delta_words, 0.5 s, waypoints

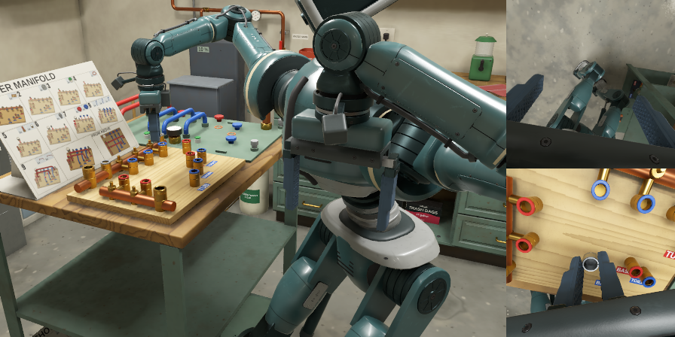R -250 400 1183, 1 100 0, -7 0 100, 19. L 104 289 557, 0 100 -1, -88 0 47, 110. Base. Camera 1399, 0 39 92, 100 0 0

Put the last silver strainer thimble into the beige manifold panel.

R right 28 down 12 near 149 ccw 1 close 3 L right 0 tipaway 0 B500500500
